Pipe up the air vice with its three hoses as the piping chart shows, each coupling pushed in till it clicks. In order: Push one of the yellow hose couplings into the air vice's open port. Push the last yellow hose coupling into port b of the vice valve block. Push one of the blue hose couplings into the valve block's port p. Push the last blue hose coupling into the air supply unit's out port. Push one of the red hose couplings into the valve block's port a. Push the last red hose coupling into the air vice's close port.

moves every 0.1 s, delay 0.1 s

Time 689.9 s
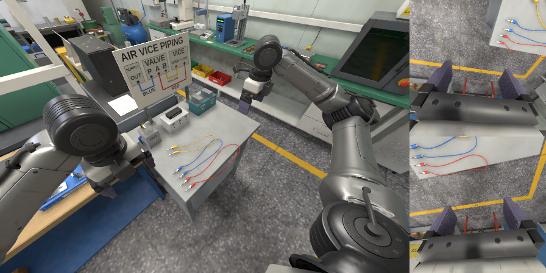C550 R542579361500600500569500573094e611569335 L452580289500600500568500573094e407569230

hold
R500498500 L500498500
R500494500e500494500 L500494500e500494500
R500489500e500488500 L500489500e500488500
R500483500e501482500 L500483500e500483500
R500479500e500480500 L500479500e500479500
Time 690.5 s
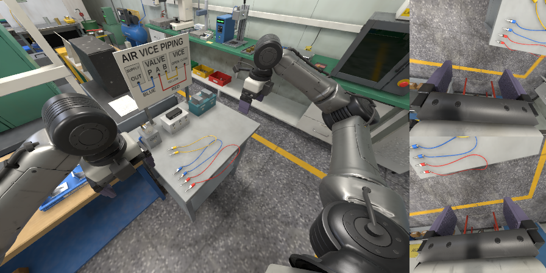C550 R542579360500600500569500573094e611568335 L452580289500600500568500573094e407568230

R500474500e498478501 L500474500e501475501
R500474501e498478501 L500474500e501476501
R500476501e499478501 L500477500e500478500
R500479500e500479500 L500479500e500479500
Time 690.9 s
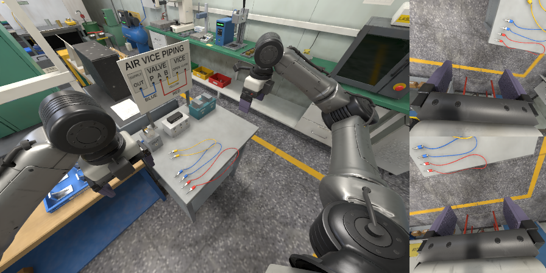C550 R542577361500600500569500573094e610568335 L452578289500600500568500573094e407567230

R500481499e500480500 L500480500e500480500
R500481499e500481500 L500481500e500481500
R500483500e500482500 L500483500e500483500
R500482500e500483500 L500483500e500482501
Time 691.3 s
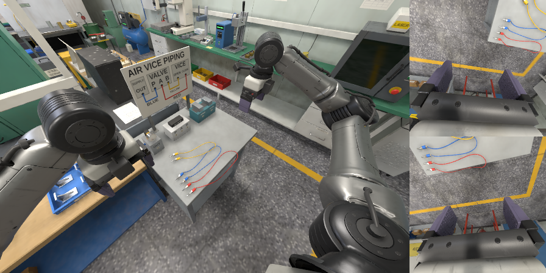C550 R542577360500600500569500573094e610568335 L452578289500600500568500573094e407567230

R500483500e500483500 L500483500e500483500
R500484500e500484500 L500484500e500483501
R500485500e500485500 L500485500e500484501
R500485500e500485500 L500485500e500485501
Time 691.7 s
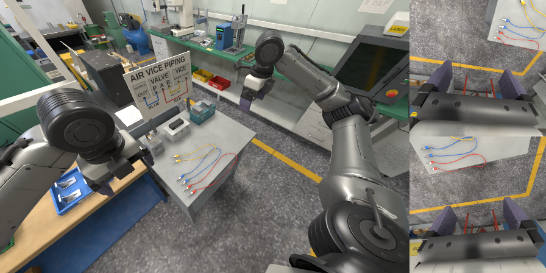C550 R542577361500600500569500573094e610568335 L452578289500600500568500573094e407567230

R500484500e500484500 L500483500e500484500
R500484500e500484500 L500484500e500484500
R500484500e500483500 L500484500e500484500
R500484500e500484500 L500484500e500484500
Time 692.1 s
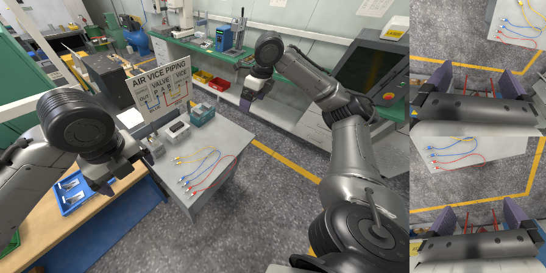C550 R542577361500600500569500573094e610568335 L452578289500600500568500573094e407567230

R500484500e500484500 L500483500e500484500
R500484500e500484500 L500484500e500484500
R500484500e500484500 L500484500e500484500
R500484500e500484500 L500485500e500484500
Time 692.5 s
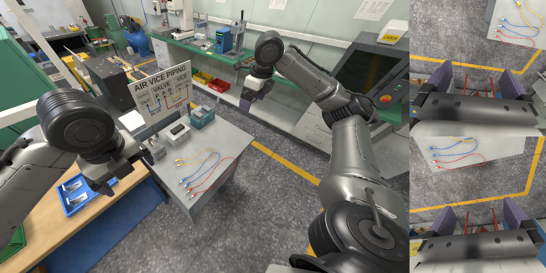C550 R542577361500600500569500573094e610568335 L452578289500600500568500573094e407567230

R500485500e500485500 L500485500e499484500
R500484500e500484500 L500484500e500484500
R500486500e501483499 L500486500e500485500
R500490500e503484498 L500490500e499488499
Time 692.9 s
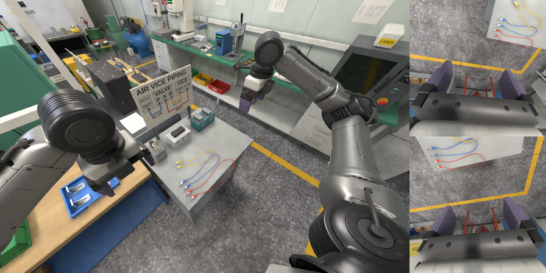C550 R542577361500600500569500573094e610568335 L452578289500600500568500573094e407567230

hold
hold
hold
hold
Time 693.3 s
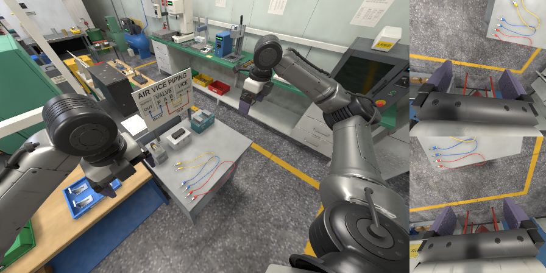C550 R542579360500600500568500573094e611568334 L452580289500600500568500573094e407568230

hold
B501500500
B506500500
B515500500
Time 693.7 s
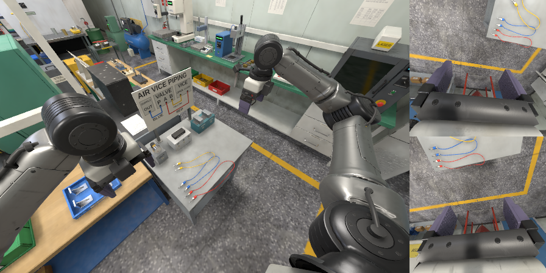C550 R542579360500600500569500573094e611568334 L452579289500600500568500573094e407568230

R499499501 B525500500
B536500500
B545500500
B553500500
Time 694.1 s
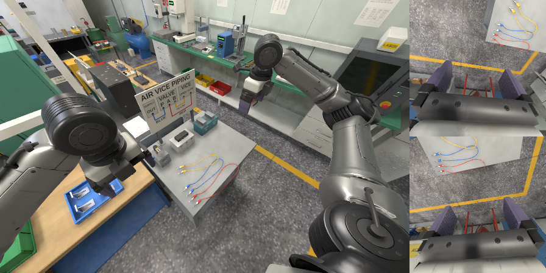C550 R542579360500600500569500573094e612568333 L452580289500600500568500573094e409568228

B559500500
B565500500
B569500500
B572500500
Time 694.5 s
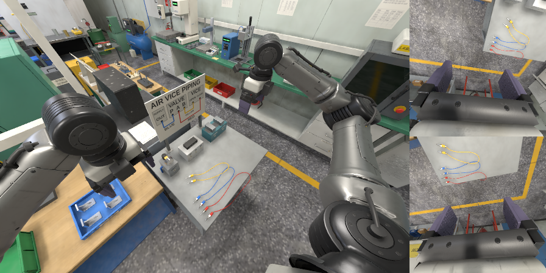C550 R542579361500600500569500573094e613568332 L452579289500600500568500573094e410568228

B572500500
B571500500
B569500500
B566500500
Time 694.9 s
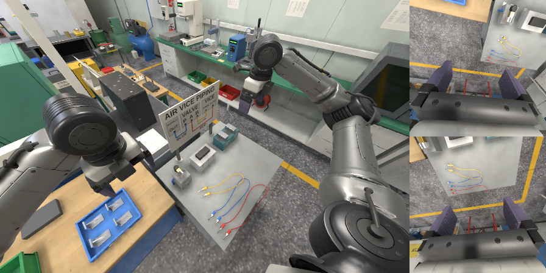C550 R542579361500600500569500573094e613568332 L452579289500600500568500573094e410568227

B561500500
B554500500
B546500500
B537500500
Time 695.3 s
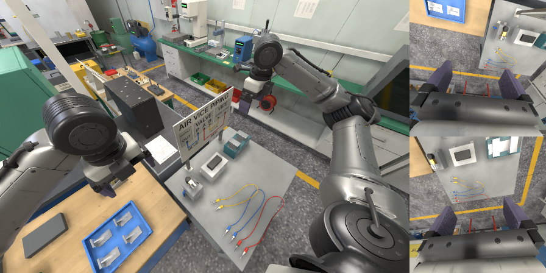C550 R542579361500600500569500573094e613568333 L452579289500600500568500573094e409568228

B528500500
B518500500
hold
hold
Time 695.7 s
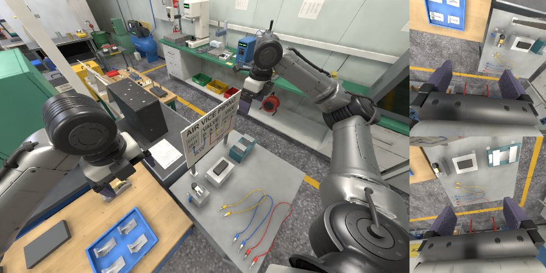C550 R542579361500600500569500573094e611568334 L452579289500600500568500573094e408568230

hold
hold
hold
hold
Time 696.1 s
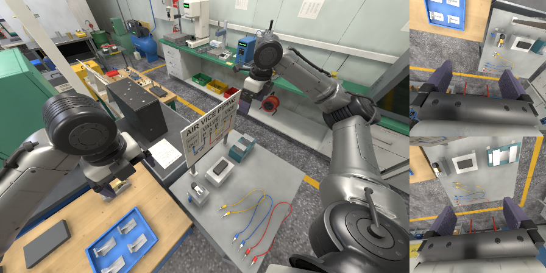C550 R542579361500600500569500573094e611568335 L452579289500600500568500573094e407568230

hold
R499508496500498500495 L495500493e493493491
R498517491500495500485 L489500485e485487480
R497528485501492501500 L481500476e479483470
R496534482501489502473 L478500470e476477461
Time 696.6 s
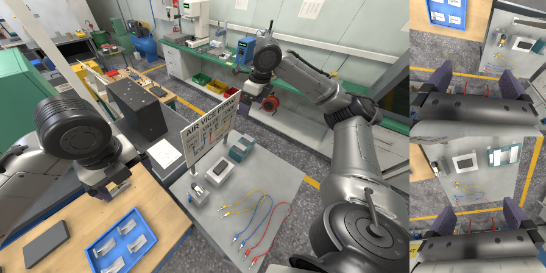C550 R542581359500600500566500575092e612568334 L450579286500600500568500573094e404565226

R496542478501487501500 L473500464e474474451
R494547476501486501479 L469500459e476470444
R494549475501486502500 L468500457e480471441
R495549475500486502483 L468499457e483483442
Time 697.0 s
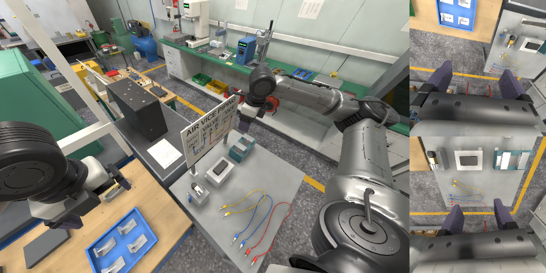C550 R540599350498600502552499585056e618567329 L439580272500600500568500573094e394555207

R495549475500486502500 L468500457e486497446
R494548475500485502487 L468500457
R494548475501485502500 L469500457
R494549475501485502500 L469500457
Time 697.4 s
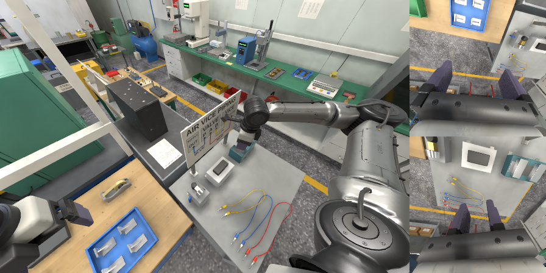C550 R537619340495600502534500594031e620568328 L426580254500600500568500573094e388552184

R495549476500486502500 L468501457
R495549476500486502500 L468501458
R495549476500486502500 L468500458
R494549476500486502500 L468500458
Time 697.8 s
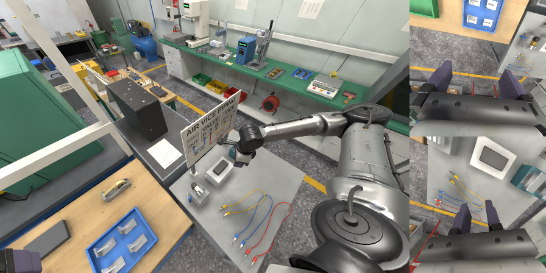C550 R535639330492600501513500599031e618573329 L413580236500600500568500573094e387556162

R494549476500485502500 L469500459
R495549476500485502500 L472501462
R495549477500486502500 L479500471
R495549478500486502500 L486500481
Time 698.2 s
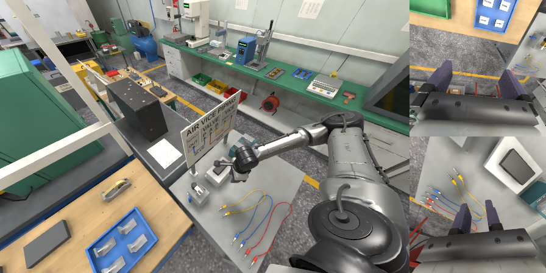C550 R533660320490599499492500600031e612583332 L401580220500600500569500573094e390560143

R495550478500486502500e482529504 L493500492
R496550478499486502500e482531501 L498500498
R495548480499486502500e483532499 Le500496499
R496547481499486502500e484531497
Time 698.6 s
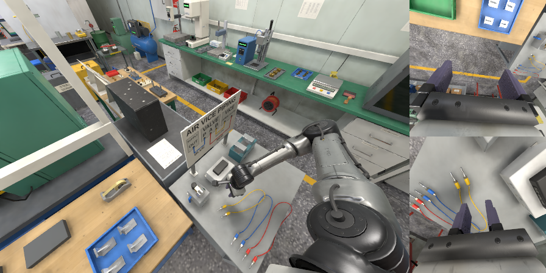C550 R531681311487599496472500596031e605595334 L397580215500600500568500573094e392561138

R497541484500488501500
R498535488500491501500 L500500500
R498527492500494501500
R499520495
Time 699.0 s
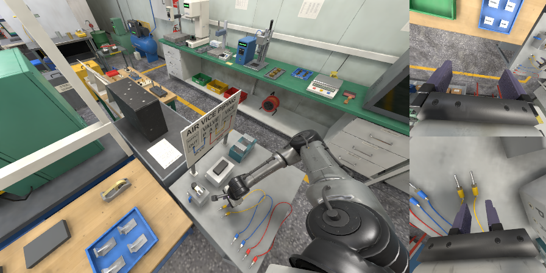C550 R529698304486599493456500590031e599607332 L397580215500600500568500573094e392560137

R500513498500499500500
R500508499
R500504500
hold
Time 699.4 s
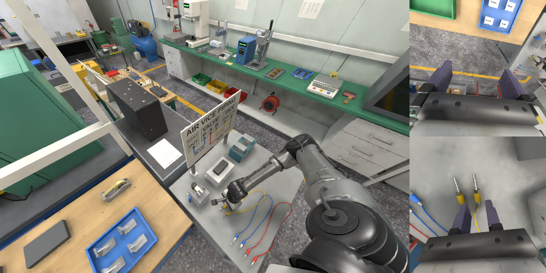C550 R529704303486599493454500589031e597611331 L397580215500600500568500573094e392560137

hold
hold
R500506500500501500503
R500513501500503500500
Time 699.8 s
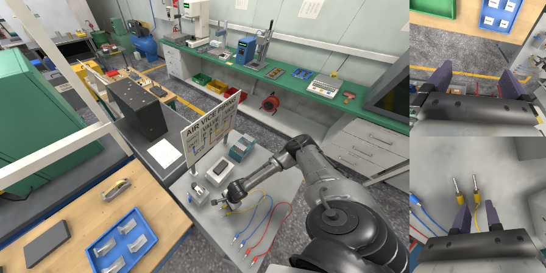C550 R529705303486599493454500589031e597611331 L397580215500600500568500573094e392560137

R500518501500503500500
R500518501500502500496
R500514501
R500509500
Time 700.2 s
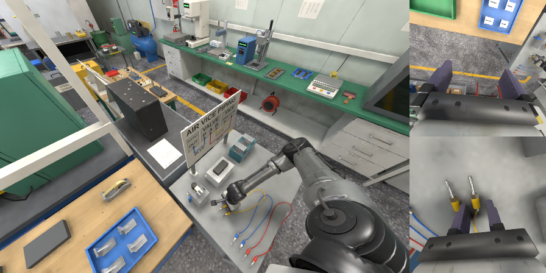C550 R529712303486599493457500590034e595615330 L397580215500600500568500573094e392560137

R500504500500500500506
R500503500500500500490
R501503499500500500470
hold
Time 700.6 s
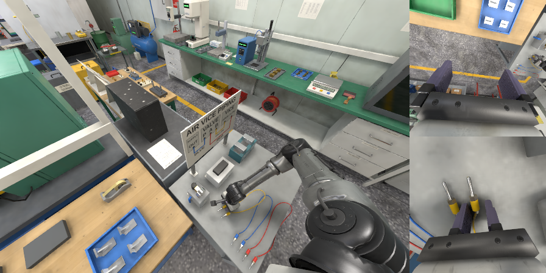C550 R529713304486599493457500590030e594616329 L397580215500600500568500573094e392560137

hold
hold
hold
hold
hold
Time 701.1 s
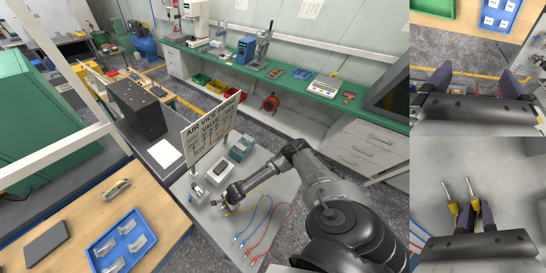C550 R529713304486599493457500590014e594616329 L397580215500600500568500573094e392560137

hold
hold
R501493498
R502482499
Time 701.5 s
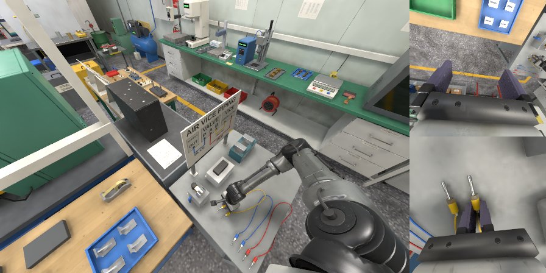C550 R529713304486599494457500590012e594616329 L397580215500600500568500573094e392560137

R503473504
R504473507
R504482505
hold
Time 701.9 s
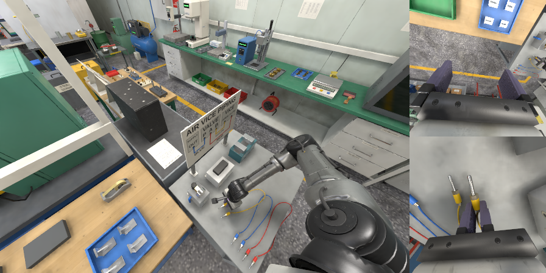C550 R530704305486599493457500590012e598610331 L397580215500600500568500573094e392560137

hold
hold
hold
R506495506500505500500
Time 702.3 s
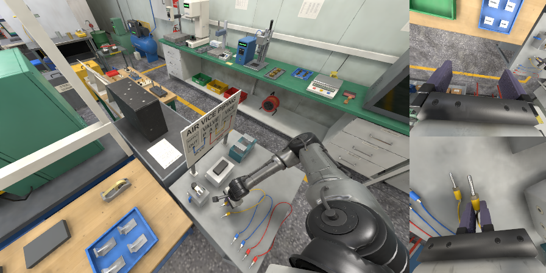C550 R531702305486599493457500590012e599608331 L397580215500600500568500573094e392560137

R513491513500509500500
R523489521500514500500
R529490525500517500500
R533490528500519500500
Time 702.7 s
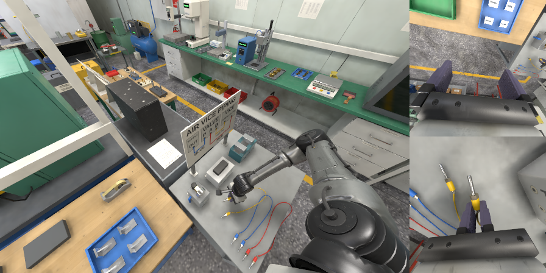C550 R537699311485599495471500596012e604603331 L397580215500600500568500573094e392560137

R535492530500520500500
R535493531500520500500
R535494531500520500500
R534495531500520500500
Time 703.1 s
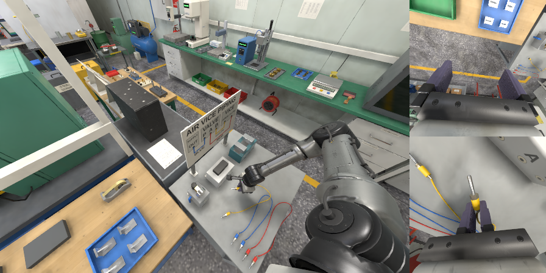C550 R551696323484599499499500600012e613592329 L397580215500600500568500573094e392560137

R535497532500520500500
R534498533500520500500
R533499533501520500500
R532500534501520500500
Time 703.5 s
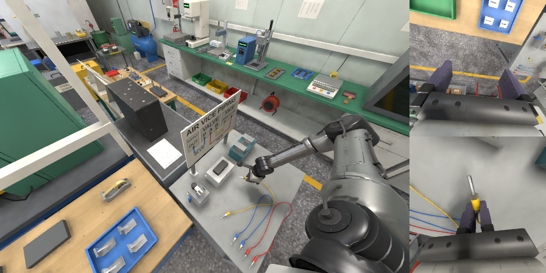C550 R565694337485599504527501596012e618583328 L397580215500600500568500573094e392560137

R532502534500520500500
R530504536500520500500
R526506536500520499500
R519509532500517499500
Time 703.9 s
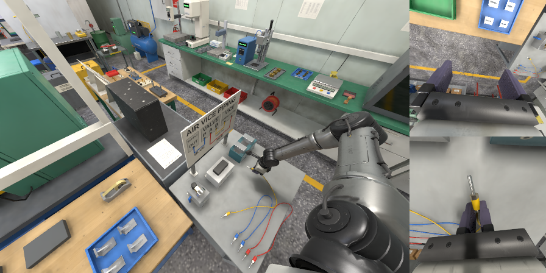C550 R578695351486599508554500584012e620579327 L397580215500600500568500573094e392560137

R512511528500514500500
R505512522500509500500
R499511517501505500500
R497509511
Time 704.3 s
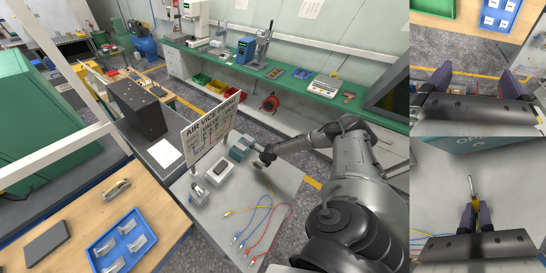C550 R582700362488599510567500574012e618583328 L397580215500600500568500573094e392560137

R497506507
R498503503
R499501501
hold
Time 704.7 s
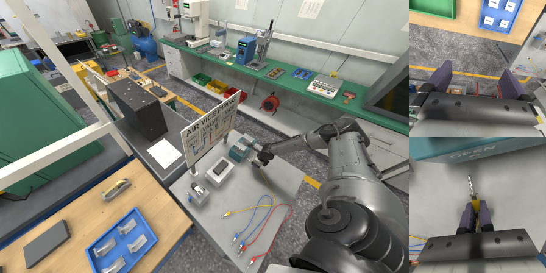C550 R581702364488599511568500573012e616587329 L397580215500600500568500573094e392560137

hold
hold
hold
hold
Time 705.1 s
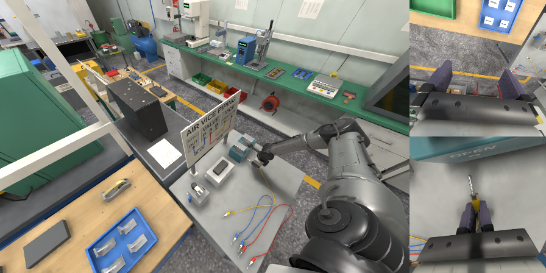C550 R581702364489599511568500573012e616587329 L397580215500600500568500573094e392560137

hold
hold
hold
hold
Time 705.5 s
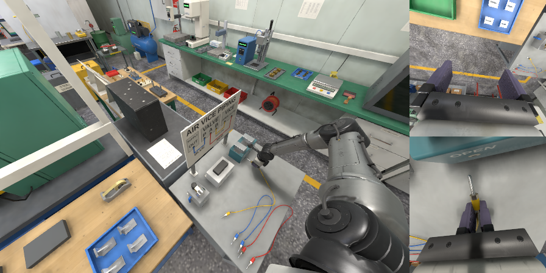C550 R581702364489599511568500573012e616587329 L397580215500600500568500573094e392560137

hold
hold
hold
hold
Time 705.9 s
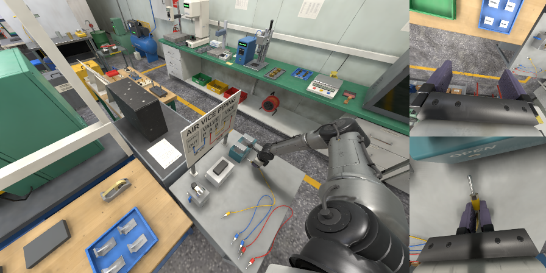C550 R581702364489599511568500573012e616587329 L397580215500600500568500573094e392560137

hold
hold
hold
hold
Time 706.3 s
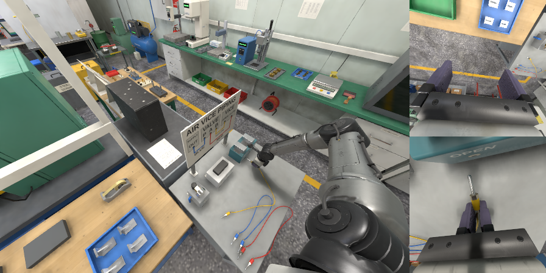C550 R581702364489599511568500573012e616587329 L397580215500600500568500573094e392560137

hold
R499502505
R498503510499500500500
R496503513
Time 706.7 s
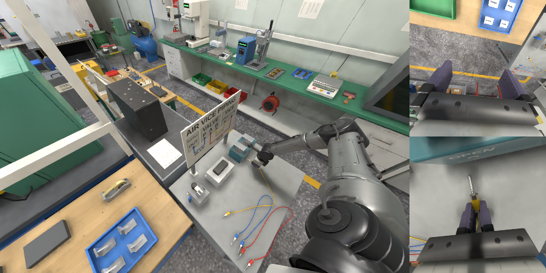C550 R581703365488599511568500573012e616587329 L397580215500600500568500573094e392560137

R496502512e493505504
R495502509e493503504
R495500508
R494500507
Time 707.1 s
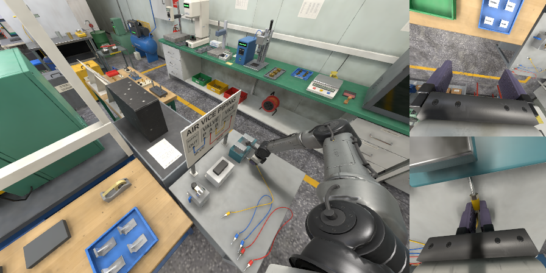C550 R579704370488599510568500573012e613590330 L397580215500600500568500573094e392560137

R493499507
R489498510
R487498512
R484498514
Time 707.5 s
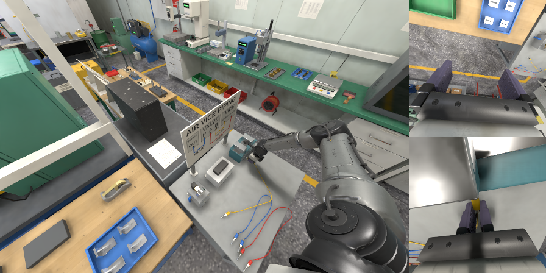C550 R576704373489599510568500573012e611591331 L397580215500600500568500573094e392560138

R485498514
R485498514
R487498512
hold
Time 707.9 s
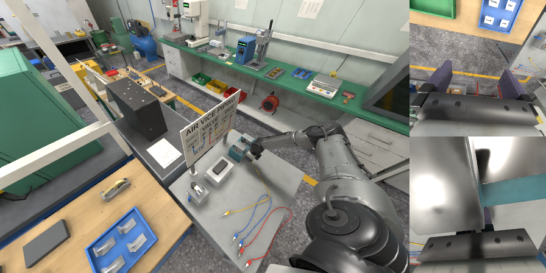C550 R573703375490599509568500573012e609593332 L397580215500600500568500573094e392560138

R491498509
hold
hold
hold
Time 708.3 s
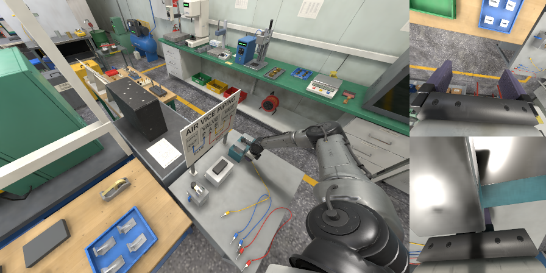C550 R573703375490599508568500573012e609593332 L397580215500600500568500573094e392560138

hold
R490498510
hold
hold
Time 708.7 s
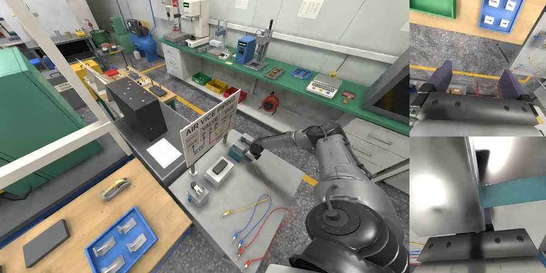C550 R573703375490599508568500573012e609593332 L397580215500600500568500573094e392560138

hold
R495499505
R500499500
R501499499
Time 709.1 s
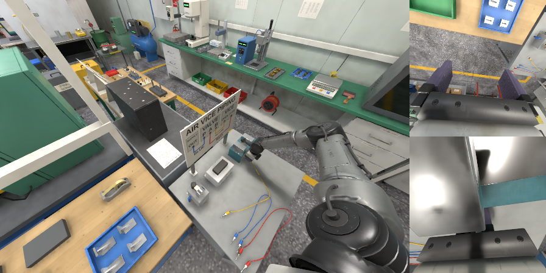C550 R574703375490599509568500573012e609593332 L397580215500600500568500573094e392560138

hold
R500499500501500501500
hold
hold
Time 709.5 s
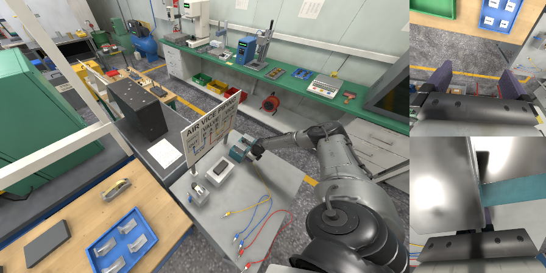C550 R574704375489599510568500573012e610593331 L397580215500600500568500573094e392560137

hold
R501499499
hold
hold
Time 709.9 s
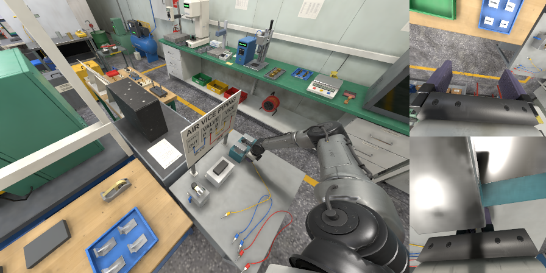C550 R574704375489599510568500573012e610593331 L397580215500600500568500573094e392560137

hold
hold
hold
hold
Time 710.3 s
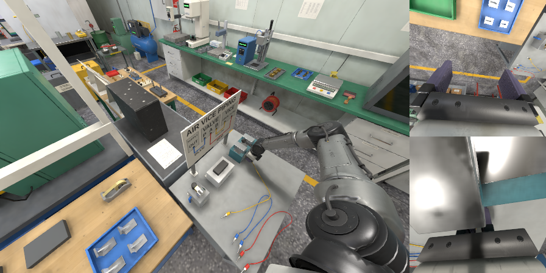C550 R574704375489599510568500573012e610593331 L397580215500600500568500573094e392560137

hold
hold
hold
hold
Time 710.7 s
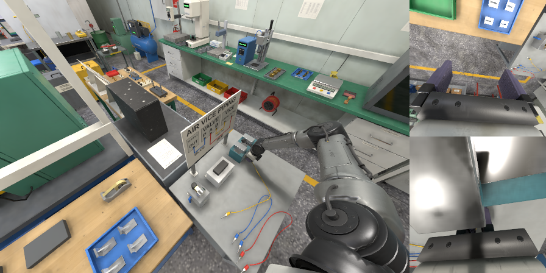C550 R574704375489599510568500573012e610593331 L397580215500600500568500573094e392560137

hold
hold
hold
hold
